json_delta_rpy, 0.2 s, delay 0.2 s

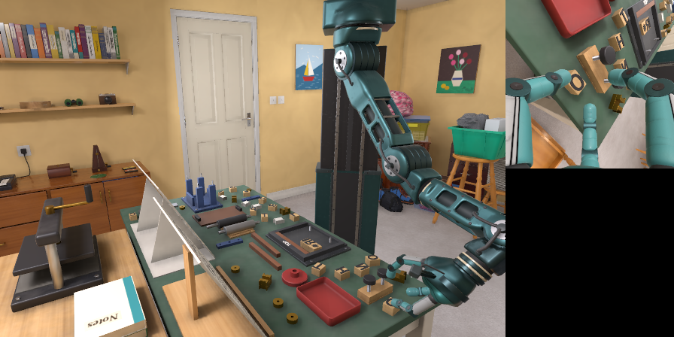R 419 110 70, -50 -58 -64, -87 32 39, 52, tips 0 -34 152, 30 17 153, -29 17 153. Base. Camera 1089 -46 526, -93 -26 -26, -26 97 -3

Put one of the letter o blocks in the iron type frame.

{"arm": {"position": {"x": -1.8, "y": -1.4, "z": -3.9}, "rotation": {"roll": 0.2, "pitch": -0.1, "yaw": 0.9}}}
